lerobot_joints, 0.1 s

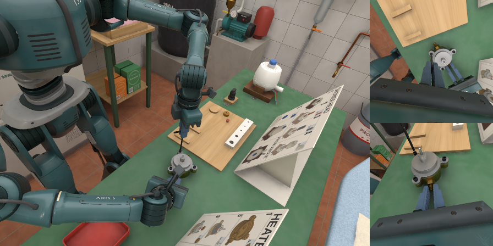R joints 48 23 -67 63 -71 59 -83, 495 -10 18, -10 79 -60, 99 13 0, 11. L joints 82 29 -92 97 -97 85 116, 458 90 137, 0 -1 -100, 74 -67 1, 4. Torso joints 456. Base. Camera 640 -383 652, -26 68 -68, 88 46 12
{"right_j1.pos": 48.4, "right_j2.pos": 22.9, "right_j3.pos": -66.7, "right_j4.pos": 62.9, "right_j5.pos": -71.2, "right_j6.pos": 59.3, "right_j7.pos": -83.2, "right_grip.pos": 10, "left_j1.pos": 82.3, "left_j2.pos": 29.1, "left_j3.pos": -91.8, "left_j4.pos": 96.7, "left_j5.pos": -96.9, "left_j6.pos": 84.7, "left_j7.pos": 115.9, "left_grip.pos": 4, "t1.pos": 455.5, "forward.pos": 0.0, "left.pos": 0.0, "turn_left.pos": 0.0}

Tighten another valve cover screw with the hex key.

{"right_j1.pos": 48.5, "right_j2.pos": 23.0, "right_j3.pos": -66.7, "right_j4.pos": 63.1, "right_j5.pos": -71.3, "right_j6.pos": 59.4, "right_j7.pos": -83.0, "right_grip.pos": 0, "left_j1.pos": 82.1, "left_j2.pos": 29.2, "left_j3.pos": -91.6, "left_j4.pos": 96.9, "left_j5.pos": -97.3, "left_j6.pos": 84.7, "left_j7.pos": 145.5, "left_grip.pos": 0, "t1.pos": 454.4, "forward.pos": 0.0, "left.pos": 0.0, "turn_left.pos": 0.0}
